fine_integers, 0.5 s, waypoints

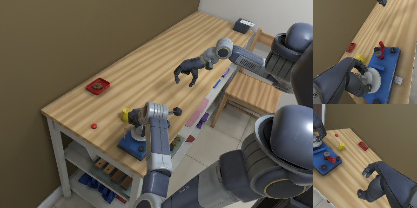R 398 -345 175, 0 0 -100, 100 8 0, 45, tips 15 17 124, 24 77 125, 6 77 125, -10 40 66, -22 39 59. L 457 -53 87, 2 0 -100, -72 69 -1, 34, tips 15 -22 125, 24 -71 125, 7 -69 125, -10 -43 56, -22 -42 51. Base. Camera 212 556 820, 24 -71 -66, -89 -43 15
39787,-34499,17469,-21302,-23056,12,4478,1516,1712,12438,2396,7704,12537,580,7675,12506,-963,4041,6593,-2154,3941,5911,45712,-5345,8727,-12329,28724,-28,3361,1547,-2172,12459,2393,-7121,12511,668,-6946,12502,-1042,-4304,5579,-2184,-4157,5124,0,0,0

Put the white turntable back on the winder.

39805,-34582,17424,-21298,-23050,8,4479,1504,1725,12438,2396,7766,12555,583,7657,12501,-966,4056,6596,-2132,3942,5884,45573,-5309,8662,-10932,29293,11,1911,1741,-4376,11910,2301,-6043,12331,629,-6061,12203,-1019,-4255,5589,-2120,-4102,5158,-6,4,-2
